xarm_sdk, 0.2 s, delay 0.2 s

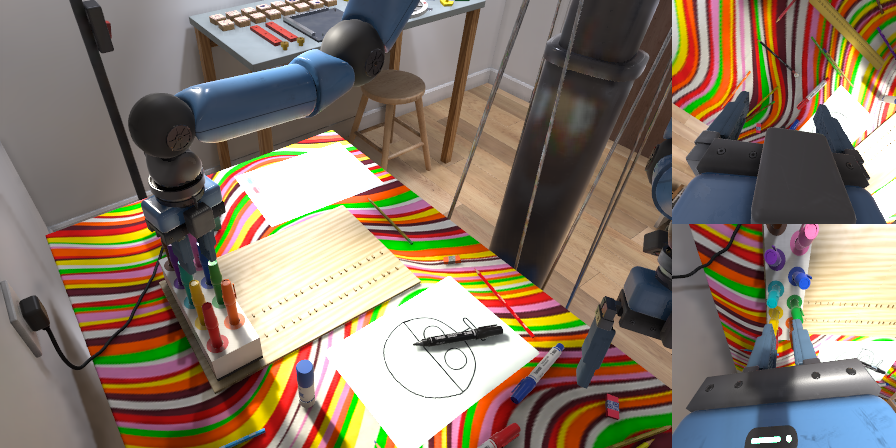R 652 -274 187, 0 -1 -100, -100 6 0, 26. L 507 281 248, 34 9 -94, 26 -97 0, 94. Base. Camera 905 205 711, -57 -47 -67, -64 77 0
right.set_servo_cartesian([651.5, -273.8, 187.3, -179.8, -0.3, -93.7])
right.set_gripper_position(232)
left.set_servo_cartesian([507.0, 281.2, 248.1, 179.9, -20.3, 15.1])
left.set_gripper_position(850)
base.move(0.0, 0.0, 0.0)

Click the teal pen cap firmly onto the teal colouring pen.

right.set_servo_cartesian([654.6, -288.5, 187.2, -179.9, -0.3, -111.2])
left.set_servo_cartesian([506.8, 281.3, 248.2, 179.9, -20.3, 15.1])
base.move(0.0, -0.1, 0.0)
